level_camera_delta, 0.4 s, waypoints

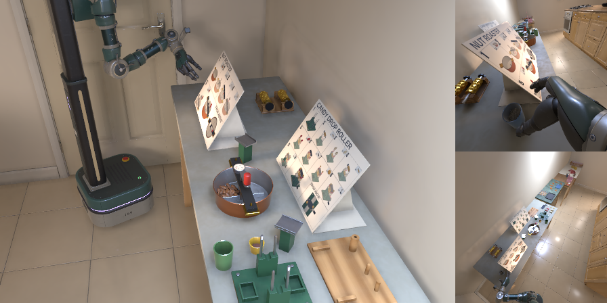R -149 921 1976, 70 71 -9, -13 1 -99, 91, tips 15 -7 125, 24 100 125, 6 99 125, -10 40 66, -21 39 60. Base. Camera 1048, 0 58 82, 100 0 0

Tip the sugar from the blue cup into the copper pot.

R522524507499499500502t500499500i500501500m500501500r500500500l500500500 B500500500
